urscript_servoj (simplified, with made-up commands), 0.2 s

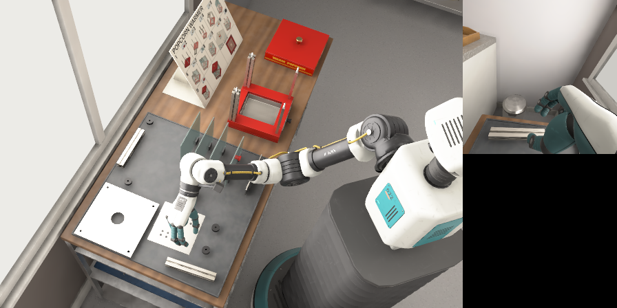R joints 27 16 87 58 -84 -21, 545 -183 183, -11 42 -90, 82 55 16, 38, tips 15 20 124, 24 74 126, 6 74 126, -10 40 66, -21 39 60. Torso joints 455. Base. Camera 693 336 1583, -22 -47 -86, -95 30 8
servoj([0.4794, 0.2738, 1.5154, 1.0050, -1.4688, -0.3713])
rq_move(153)
set_thumb([0.015, 0.020, 0.124])
set_index([0.024, 0.074, 0.126])
set_middle([0.006, 0.074, 0.126])
set_ring([-0.010, 0.040, 0.066])
set_little([-0.021, 0.039, 0.060])
set_torso([0.455])
set_base([0.000, 0.000, 0.0000])

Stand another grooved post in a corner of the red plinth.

servoj([0.5058, 0.1446, 1.4247, 0.7927, -1.4816, -0.6122])
set_little([-0.021, 0.039, 0.059])
set_base([0.000, 0.000, 0.0002])
